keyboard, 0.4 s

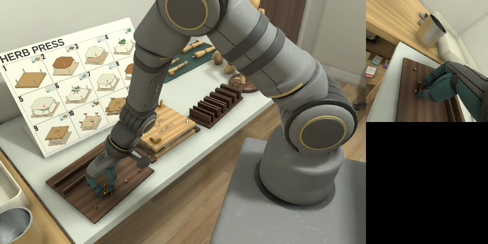R -204 566 467, 0 100 0, -96 0 -29, 4, tips 11 30 105, 18 48 106, 3 45 105. Base. Camera 586, -2 61 79, 100 2 0

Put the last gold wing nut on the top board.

> r6 x4 thumb 0 -1 0 middle 0 1 0
